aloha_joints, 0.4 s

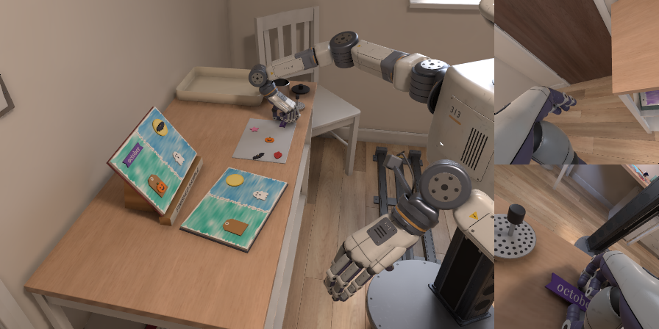R joints 83 80 -105 59 -72 106 14, 331 -641 -1, 1 -2 -100, -81 58 -2, 15, tips 17 26 106, 17 68 107, 6 43 75, -10 40 66, -22 39 60. L joints 75 54 -52 118 62 -97 53, 532 232 226, 0 0 -100, -100 0 0, 96, tips 15 12 123, 21 -106 124, 4 -106 125, -13 -107 122, -28 -104 102. Torso joints 574. Base. Camera 826 596 813, -20 -77 -61, -96 29 -4
[1.316, 0.939, -0.903, 2.064, 1.089, -1.691, 0.922, 1.00, 0.015, 0.012, 0.123, 0.021, -0.106, 0.124, 0.004, -0.106, 0.125, -0.013, -0.107, 0.122, -0.028, -0.104, 0.102, 1.442, 1.388, -1.827, 1.035, -1.250, 1.844, 0.238, 0.15, 0.017, 0.026, 0.106, 0.017, 0.068, 0.107, 0.006, 0.043, 0.075, -0.010, 0.040, 0.066, -0.022, 0.039, 0.060, 0.574, 0.000, 0.000, 0.000]

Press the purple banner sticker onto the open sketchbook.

[1.316, 0.938, -0.904, 2.063, 1.088, -1.692, 0.922, 1.00, 0.015, 0.012, 0.123, 0.021, -0.106, 0.124, 0.004, -0.106, 0.125, -0.013, -0.107, 0.122, -0.028, -0.104, 0.102, 1.440, 1.386, -1.828, 1.031, -1.249, 1.843, 0.236, 0.08, 0.017, 0.031, 0.106, 0.017, 0.064, 0.108, 0.006, 0.044, 0.074, -0.010, 0.040, 0.066, -0.021, 0.040, 0.060, 0.574, 0.000, 0.000, 0.000]
